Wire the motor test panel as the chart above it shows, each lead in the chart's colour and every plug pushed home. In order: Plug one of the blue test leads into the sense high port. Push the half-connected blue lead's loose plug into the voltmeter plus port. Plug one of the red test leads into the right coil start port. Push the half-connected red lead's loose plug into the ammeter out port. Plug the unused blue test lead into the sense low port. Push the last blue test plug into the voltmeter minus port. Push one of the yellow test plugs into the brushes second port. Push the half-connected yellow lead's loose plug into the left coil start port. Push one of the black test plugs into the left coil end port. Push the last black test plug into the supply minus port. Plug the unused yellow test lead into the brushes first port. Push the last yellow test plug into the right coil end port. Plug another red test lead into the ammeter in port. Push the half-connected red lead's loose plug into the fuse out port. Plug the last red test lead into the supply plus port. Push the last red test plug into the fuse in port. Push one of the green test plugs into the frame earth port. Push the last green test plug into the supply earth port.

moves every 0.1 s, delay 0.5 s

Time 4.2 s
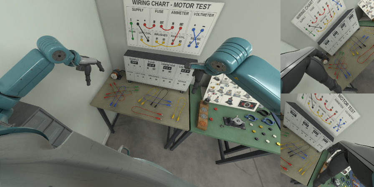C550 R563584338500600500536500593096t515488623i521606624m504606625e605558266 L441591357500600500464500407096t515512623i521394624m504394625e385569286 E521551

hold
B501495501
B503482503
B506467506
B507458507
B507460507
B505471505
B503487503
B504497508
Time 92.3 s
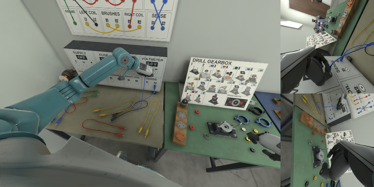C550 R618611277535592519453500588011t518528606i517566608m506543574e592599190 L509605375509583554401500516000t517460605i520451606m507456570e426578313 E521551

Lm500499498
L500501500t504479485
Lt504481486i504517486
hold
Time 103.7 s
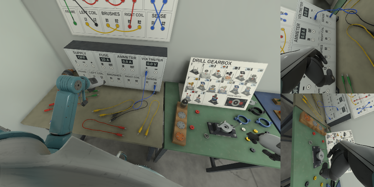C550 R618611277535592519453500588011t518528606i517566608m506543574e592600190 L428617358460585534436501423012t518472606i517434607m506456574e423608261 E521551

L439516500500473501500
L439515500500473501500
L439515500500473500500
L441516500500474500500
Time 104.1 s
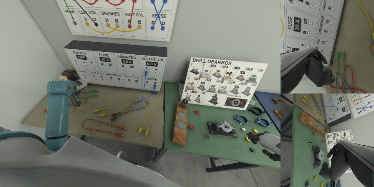C550 R618611277535592519453500588011t518528606i517566608m506543574e592599190 L401623356450585516470500405012t518472606i517434607m506456574e424608261 E521551

L446518499500477500500
L456522499500483500500
L469524499500489501500
L483521499500494501500
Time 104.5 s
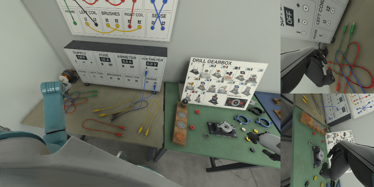C550 R618611277535592519453500588011t518528606i517566608m506543574e592599190 L374630354447585495510500400012t518472606i517434607m506456574e423606270 E521551

L494514500
L499507501
hold
hold
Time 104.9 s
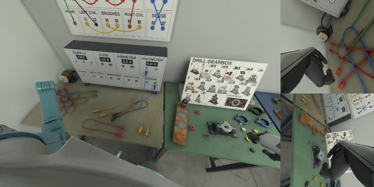C550 R618611277535592519453500588011t518528606i517566608m506543574e592599190 L353638353452585479539500408012t518472606i517434607m506456574e420602278 E521551

hold
hold
hold
hold
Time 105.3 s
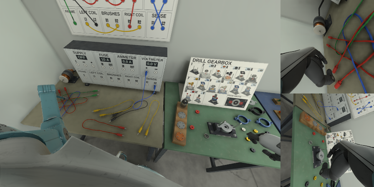C550 R618611277535592519453500588011t518528606i517566608m506543574e592599190 L350643352452585478542500409012t518472606i517434607m506456574e419602279 E521551

L497508499500502499500
L494516498500504499500
L494518497
L496515498
L498511499
L498508499
L499506499500501500500
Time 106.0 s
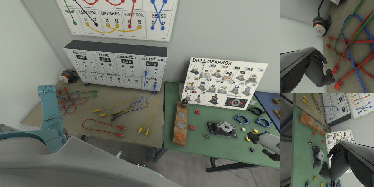C550 R618611277535592519453500588011t518528606i517566608m506543574e592599190 L349646352452585479540500409012t518472606i517434607m506456574e418602278 E521551

L499504500
hold
hold
hold
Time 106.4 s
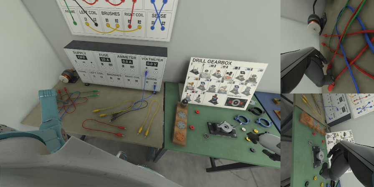C550 R618611277535592519453500588011t518528606i517566608m506543574e592599190 L348651352452585479539500408012t518472606i517434607m506456574e417601278 E521551

Li500500501
Lt500496500i500504500
hold
Lt500496500i500505500
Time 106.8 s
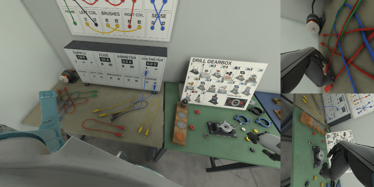C550 R618611277535592519453500588011t518528606i517566608m506543574e592600190 L347652352451585480538500408012t517472606i517435607m506456574e417601279 E521551

Li500504500
Lt500498500i500504501
Lt500498500i500504501
Lt500497500i500504500
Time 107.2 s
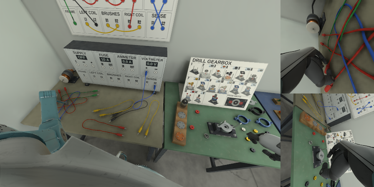C550 R618611277535592519453500588011t518528606i517566608m506543574e592599190 L347652352451585480538500408009t517470606i518436607m506456574e417601278 E521551

Lt501499499i501502499
Lt501494497i501506497m500500497
Lt502490495i502510495
L501500499i502510495m500500497
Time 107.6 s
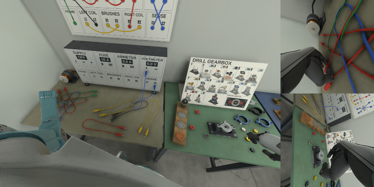C550 R618611277535592519453500588011t518528606i517566608m506543574e592599190 L347652352451585480538500408004t517467606i518441608m506456574e417601279 E521551

L501497499t501490495m500500497
L501488499t501491496i501509496m500500497
L503476501t500494497i500506497m500500497
L509464502500503501500t500495498i500505498m500500497
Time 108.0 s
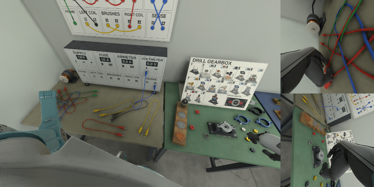C550 R618611277535592519453500588011t518528606i517566608m506543574e592599190 L347652352451585480538500408002t517466606i519442607m507456573e417601279 E521551

L517455503499507502500m500500497
L524449503499513503500m500500497
L530446503499519505500t501493497i501506497m500500497
L534444503499523506500t501492496i502508496m500499498
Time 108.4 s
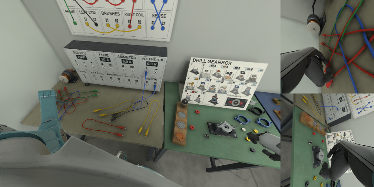C550 R618611277535592519453500588011t518528606i517566608m506543574e592599190 L348649351451585480538500408001t518466606i519443608m507456569e417602277 E521551

L535444503499524506500t501491495i502509495m500499498
L535444502499524506500t501490495e486495494
L536444502500525506500t501489495i501510494
L536444503501525506500
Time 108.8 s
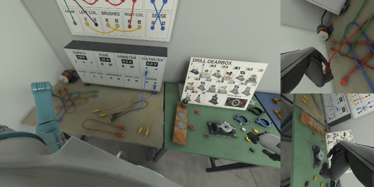C550 R618611277535592519453500588011t518528606i517566608m506543574e592599190 L355629353446583487525501403002t517466606i518443608m507456565e416603272 E521551

L536444503501524506500t501489494
L535444503502524505500
L535443502503525505500
L535443502503525505500
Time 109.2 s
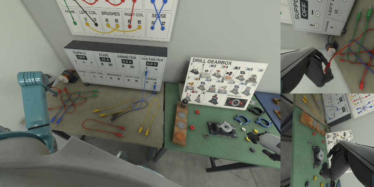C550 R618611277535592519453500588011t518528606i517566608m506543574e592599190 L370605355437577507490500401002t518466606i519443608m507455563e410601268 E521551

L536443502503525505500e483474527
L535443503504525504500e485471530
L535443503505525504500
L535444502505524504500
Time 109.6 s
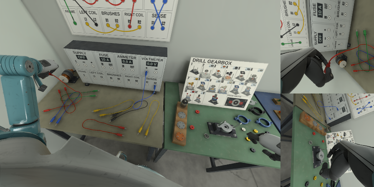C550 R618611277535592519453500588011t518528606i517566608m506543574e592599190 L385581357437571531456501410002t518466606i518443608m507455562e402594273 E521551

L535443502505524503500
L535443502506525502500
L535442502506525502500
L534444502506525501500
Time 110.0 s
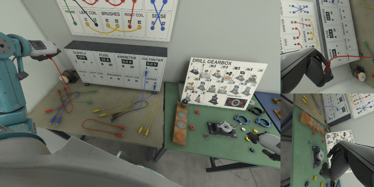C550 R618611277535592519453500588011t518528606i517566608m506543574e592600190 L401558359448565556427500432002t518466606i518443608m507455562e394583284 E521551

L532446502506524500500e488450509
L527454502506520500500e490457504
L519466502504514500500e493467501
L511480501503508499500e496480499
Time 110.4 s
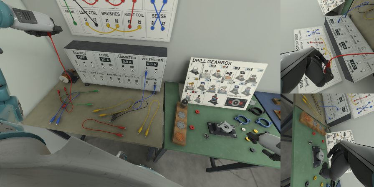C550 R618611277535592519453500588011t518528606i517566608m506543574e592600190 L417534360469557576408500462002t518466606i518443608m507455562e388564294 E521551

L504490501
Lt501491496i502509495
Lt501495498i501506497
Lt501496498i501505497
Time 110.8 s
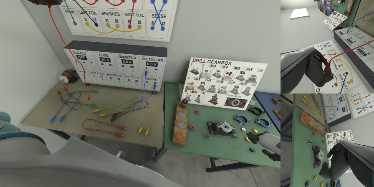C550 R618611277535592519453500588011t518528606i517566608m506543574e592600190 L431513361492551586400499492001t517465606i518443608m507455562e383545296 E521551

hold
hold
hold
hold
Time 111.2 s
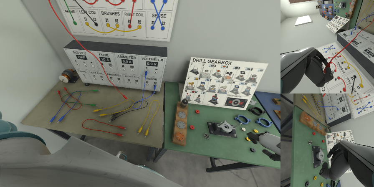C550 R618611277535592519453500588011t518528606i517566608m506543574e592599190 L433509361497549587400500496002t518466606i518443608m507455562e383543296 E521551

hold
hold
hold
hold
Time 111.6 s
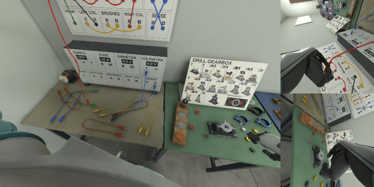C550 R618611277535592519453500588011t518528606i517566608m506543574e592599190 L433509361497549587400500496002t518466606i518443608m507455562e383543296 E521551

hold
hold
hold
hold
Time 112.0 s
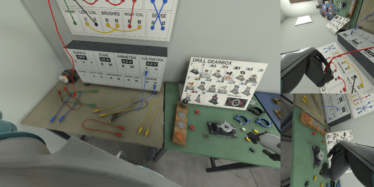C550 R618611277535592519453500588011t518528606i517566608m506543574e592599190 L433509361497549587400500496002t518466606i518443608m507455562e383543296 E521551

hold
hold
hold
hold
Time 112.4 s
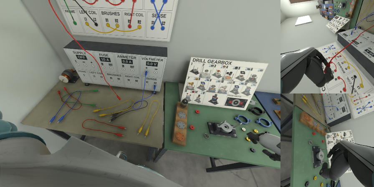C550 R618611277535592519453500588011t518528606i517566608m506543574e592599190 L433509361497549587400500496002t518466606i518443608m507455562e383543296 E521551

hold
hold
hold
hold
